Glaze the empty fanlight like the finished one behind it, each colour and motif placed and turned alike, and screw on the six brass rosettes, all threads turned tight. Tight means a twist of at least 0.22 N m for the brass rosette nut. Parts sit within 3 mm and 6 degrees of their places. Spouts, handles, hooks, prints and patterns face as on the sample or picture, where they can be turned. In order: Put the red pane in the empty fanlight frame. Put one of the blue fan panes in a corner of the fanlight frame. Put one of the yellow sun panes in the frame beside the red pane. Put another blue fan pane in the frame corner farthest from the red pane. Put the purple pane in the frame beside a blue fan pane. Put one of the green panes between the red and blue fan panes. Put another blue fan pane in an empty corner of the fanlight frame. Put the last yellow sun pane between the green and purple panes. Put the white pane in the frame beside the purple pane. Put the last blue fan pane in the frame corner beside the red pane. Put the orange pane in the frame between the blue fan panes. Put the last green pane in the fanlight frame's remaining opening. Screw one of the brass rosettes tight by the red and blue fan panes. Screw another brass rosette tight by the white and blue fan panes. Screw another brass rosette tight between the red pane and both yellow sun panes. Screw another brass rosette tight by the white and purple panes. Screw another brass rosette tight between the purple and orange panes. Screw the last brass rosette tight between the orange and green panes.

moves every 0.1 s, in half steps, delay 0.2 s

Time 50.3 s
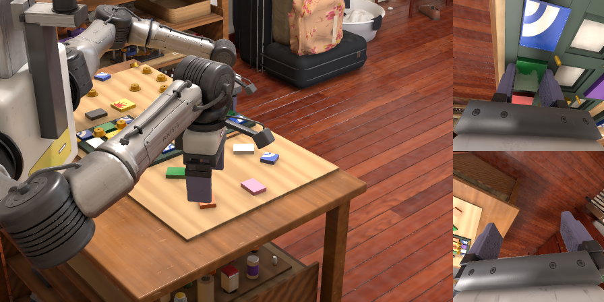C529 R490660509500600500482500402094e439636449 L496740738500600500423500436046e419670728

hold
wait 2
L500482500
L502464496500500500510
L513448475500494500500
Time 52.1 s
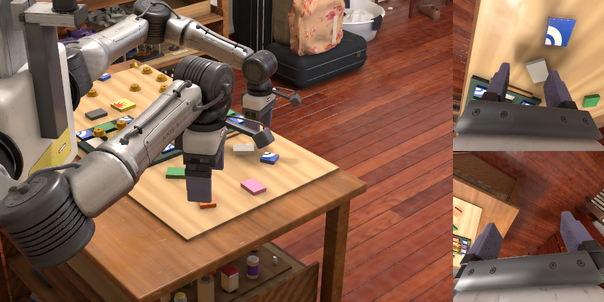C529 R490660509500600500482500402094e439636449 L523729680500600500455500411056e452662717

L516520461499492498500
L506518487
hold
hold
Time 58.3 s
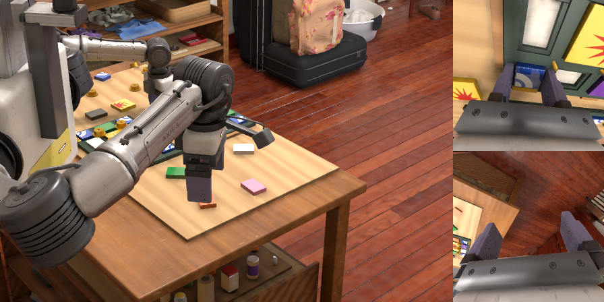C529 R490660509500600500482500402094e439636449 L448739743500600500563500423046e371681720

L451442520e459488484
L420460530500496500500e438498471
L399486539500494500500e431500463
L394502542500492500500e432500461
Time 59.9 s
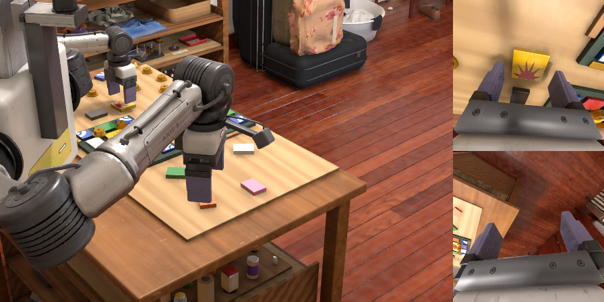C529 R490660509500600500482500402094e439636449 L418739755500600500569501427072e351681709

L500518500
L497510499
hold
L500502500
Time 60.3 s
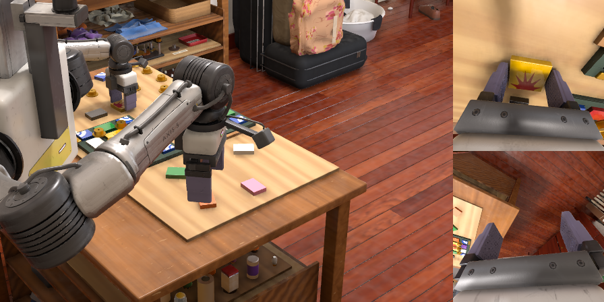C529 R490660509500600500482500402094e439636449 L418742755500600500569500428056e352683709

Le502508499
hold
hold
hold
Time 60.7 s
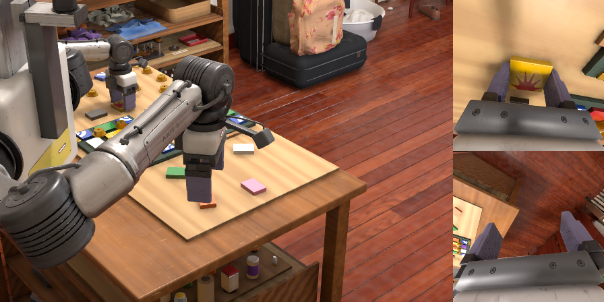C529 R490660509500600500482500402094e439636449 L418742755500600500569500428055e352684709

L500486500
L502468499500502500500
L515440493500512500500
L536426486500526500500e511472514
L572444471500550500500e533482526
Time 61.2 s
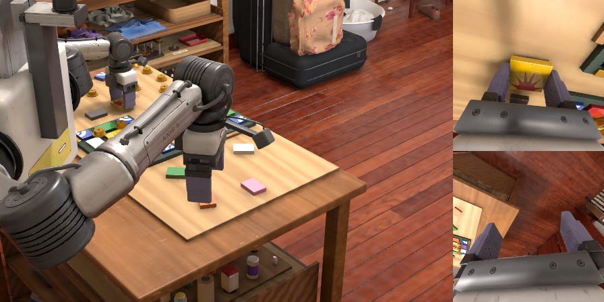C529 R490660509500600500482500402094e439636449 L419738755500600500568500427055e352680710

L601476457498572501500e558488539
L616496447498584501500e573492543
L617500446499584498500
L616500447499584498500
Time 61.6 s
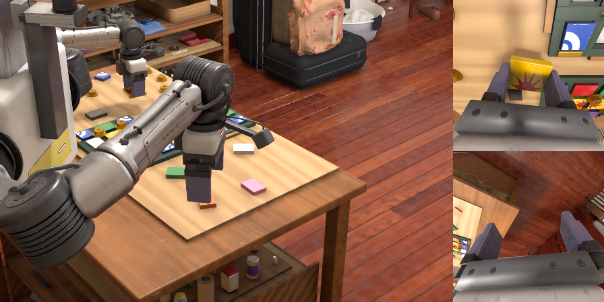C529 R490660509500600500482500402094e439636449 L435729748499600500534500406055e362677717

L615500450500584500500e596486538
L615500450500584500500e602494532
L615500450499582498500e603490527
L611502450499580498500e604484521
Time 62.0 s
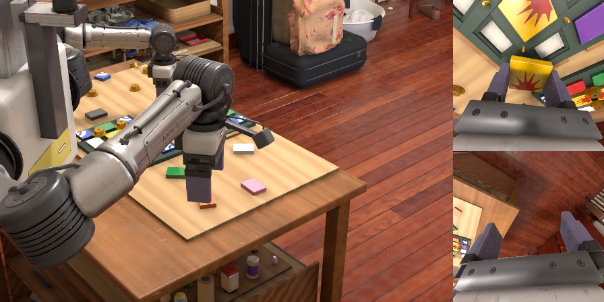C529 R490660509500600500482500402094e439636449 L459729738499600500473500404055e382675725

L600510455500574500500e600486514
L566522470502550499500
L534530486502524499500
L507524496500508500500
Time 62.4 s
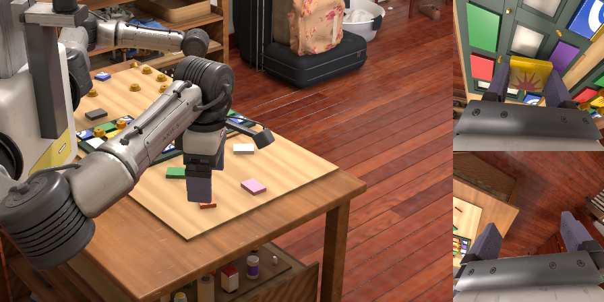C529 R490660509500600500482500402094e439636449 L481731728499600500427500432055e402672729

hold
hold
hold
L501510502
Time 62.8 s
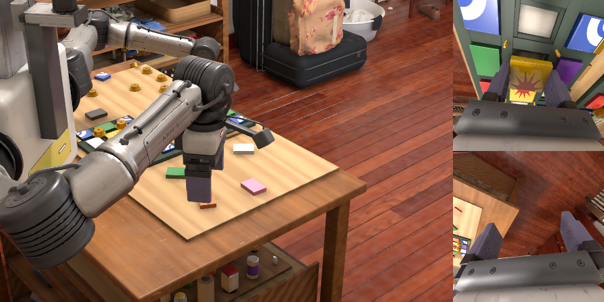C529 R490660509500600500482500402094e439636449 L483735727500600500422500437055e403672729

L500522500
L500524500
L500520500
L500514500
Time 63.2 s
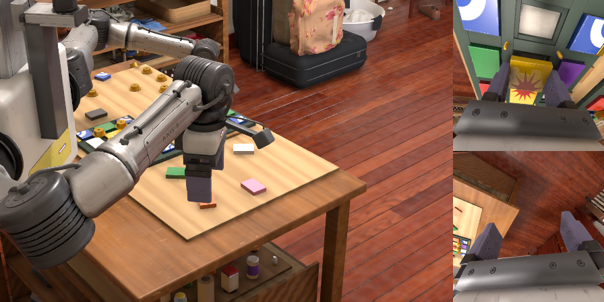C529 R490660509500600500482500402094e439636449 L483737727500600500423500437055e404671729

L500512500500500500510
L500506500500500500507
hold
hold
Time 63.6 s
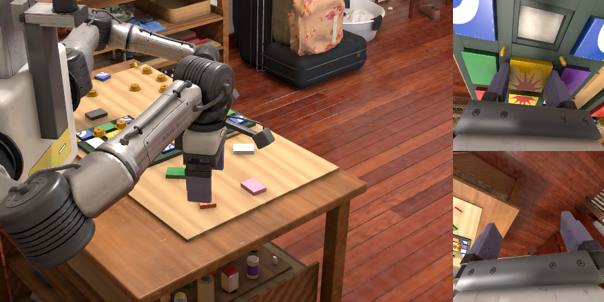C529 R490660509500600500482500402094e439636449 L483740727500600500423500437055e405671729

hold
hold
hold
hold
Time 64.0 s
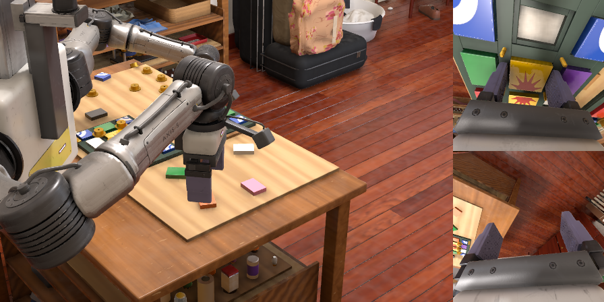C529 R490660509500600500482500402094e439636449 L483740727500600500423500437062e405671729

hold
L500482500
L502462496500496500494
L517446475500484500500
L535446447500468500500
L553464416500450500500
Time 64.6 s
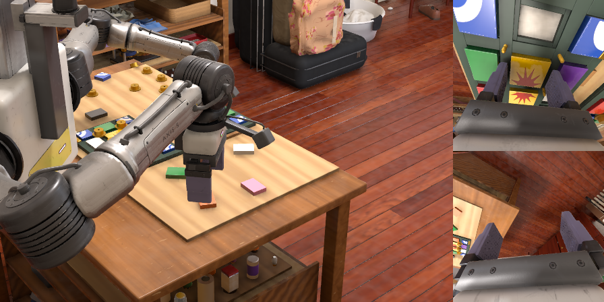C529 R490660509500600500482500402094e439636449 L484735726500600500424500435062e405671729

L562486401500440500500
L567498393500436500500
L564500392500434500500
L562502396499436498500
